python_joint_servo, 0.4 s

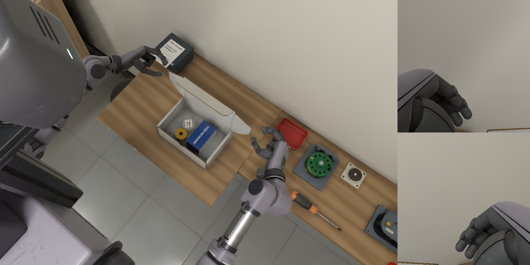R joints 3 13 101 59 -42 19, 569 -197 194, 31 83 -46, 95 -26 17, 30, tips 15 24 124, 22 69 126, 5 69 125, -11 40 66, -27 38 59. L joints 3 16 101 62 -41 19, 567 212 193, 31 -83 -46, -95 -26 -17, 30, tips 15 -24 124, 22 -69 126, 5 -69 126, -11 -40 66, -27 -38 60. Torso joints 556. Base. Camera 163 -250 1132, 29 21 -93, 61 -79 1
right.servo_j([0.059, 0.236, 1.771, 1.034, -0.725, 0.332])
right.gripper.move(0.030)
right.move_thumb(0.015, 0.024, 0.124)
right.move_index(0.022, 0.069, 0.126)
right.move_middle(0.005, 0.069, 0.125)
right.move_ring(-0.011, 0.040, 0.066)
right.move_little(-0.027, 0.038, 0.059)
left.servo_j([0.052, 0.284, 1.767, 1.078, -0.708, 0.336])
left.gripper.move(0.030)
left.move_thumb(0.015, -0.024, 0.124)
left.move_index(0.022, -0.069, 0.126)
left.move_middle(0.005, -0.069, 0.126)
left.move_ring(-0.011, -0.040, 0.066)
left.move_little(-0.027, -0.038, 0.060)
torso.move(0.556)
base.move(0.000, 0.000, 0.000)

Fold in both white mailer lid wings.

right.servo_j([0.076, 0.225, 1.742, 1.013, -0.766, 0.388])
right.move_thumb(0.014, 0.025, 0.124)
right.move_index(0.022, 0.070, 0.125)
right.move_ring(-0.012, 0.040, 0.066)
left.servo_j([0.068, 0.274, 1.739, 1.060, -0.746, 0.383])
left.move_thumb(0.014, -0.024, 0.125)
left.move_ring(-0.012, -0.040, 0.065)
